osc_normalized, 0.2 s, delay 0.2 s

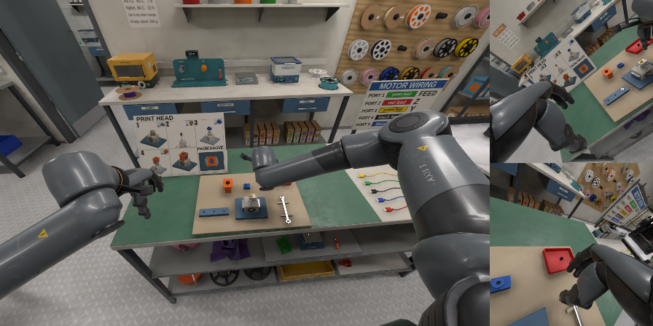R 628 -250 100, 0 0 -100, 56 -83 0, 38, tips 17 19 124, 26 74 125, 6 74 125, -13 40 67. L 490 158 263, 0 0 -100, -99 15 0, 69, tips 17 -4 123, 27 -89 125, 6 -89 125, -13 -40 67. Camera 132 -19 668, 73 -17 -66, -22 -98 0

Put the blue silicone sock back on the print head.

[0.102, 0.172, -0.049, 0.002, -0.009, 0.372, 0.20, 0.000, 0.000, 0.000, 0.000, 0.000, 0.000, 0.000, 0.000, 0.000, 0.000, 0.000, 0.000, 0.000, 0.000, 0.000, 0.000, 0.000, 0.000, -0.43, 0.000, 0.000, 0.000, 0.000, 0.000, 0.000, 0.000, 0.000, 0.000, 0.000, 0.000, 0.000]
